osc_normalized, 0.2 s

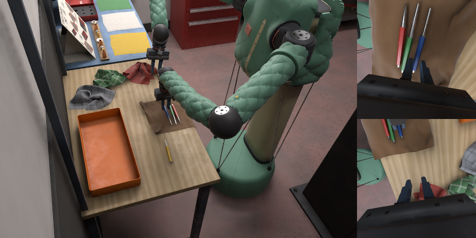R 617 -130 982, 17 18 -97, 98 0 17, 26. L 611 49 878, -1 0 -100, 100 0 -1, 19. Base. Camera 967 1176 2011, -25 -65 -72, -95 31 5

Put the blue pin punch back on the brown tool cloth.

[0.000, 0.000, 0.000, 0.000, 0.000, 0.000, 0.53, 0.001, 0.000, 0.010, 0.000, 0.000, 0.000, 0.66, 0.000, 0.000, 0.000]
